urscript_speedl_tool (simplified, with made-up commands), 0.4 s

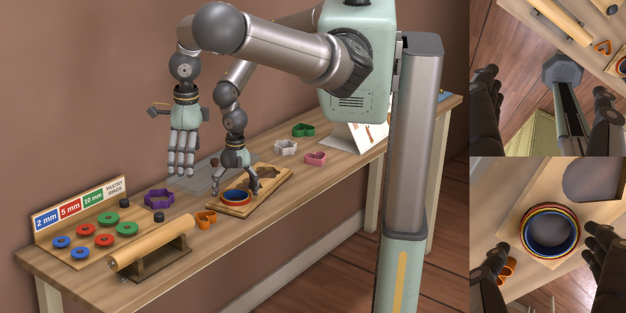R -1 1001 1863, 0 100 -1, 97 0 26, 108, tips 0 -65 145, 23 58 147, 0 61 147, -23 58 147. L -115 716 1502, 0 100 0, 19 0 98, 126, tips 0 76 145, 23 -74 147, 0 -74 147, -23 -74 147. Base. Camera 1879, 0 43 90, 100 0 0

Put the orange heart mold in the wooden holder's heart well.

right: speedl(in_tool([-0.122, -0.161, -0.036, 0.00, 0.00, -0.09]), a=5)
right: rq_move(28)
right: set_thumb([0.000, 0.004, 0.000])
right: set_index([0.000, 0.000, 0.000])
right: set_middle([0.000, 0.000, 0.000])
right: set_ring([0.000, 0.000, 0.000])
left: speedl(in_tool([0.001, -0.001, 0.000, 0.00, 0.00, 0.00]), a=5)
left: rq_move(0)
left: set_thumb([0.000, 0.000, 0.000])
left: set_index([0.000, 0.000, 0.000])
left: set_middle([0.000, 0.000, 0.000])
left: set_ring([0.000, 0.000, 0.000])
set_base([0.000, 0.000, 0.000])
